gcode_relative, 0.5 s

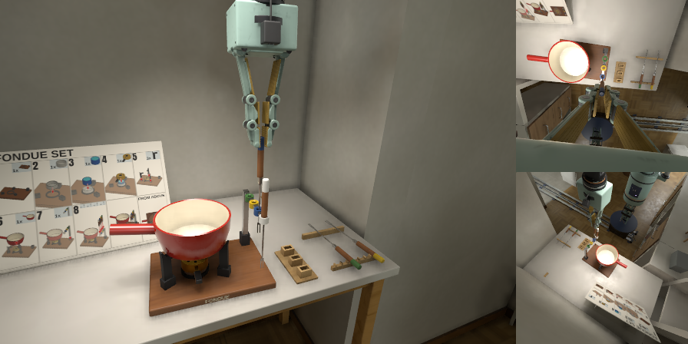R 994 -2 1072, -9 0 -100, -5 -100 0, 12. Camera 462 223 1200, 87 -36 -34, -37 -93 3

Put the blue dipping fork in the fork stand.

G91 G1 X-2.6 Y0.3 Z-54.7 A0.1 B-1.9 C0.0 S0.3
